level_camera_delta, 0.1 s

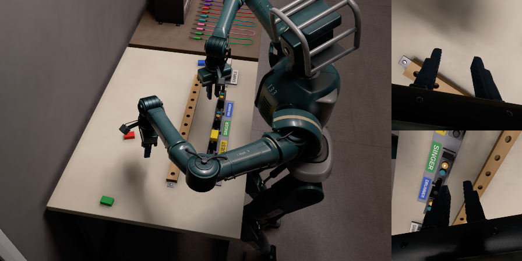R 73 918 991, 0 100 0, -91 0 -42, 19. L -168 1025 819, -15 99 -4, -27 0 96, 42. Base. Camera 1995, 1 75 66, 100 -1 0

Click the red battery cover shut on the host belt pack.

R503504566500500499500 L474520552499505505500
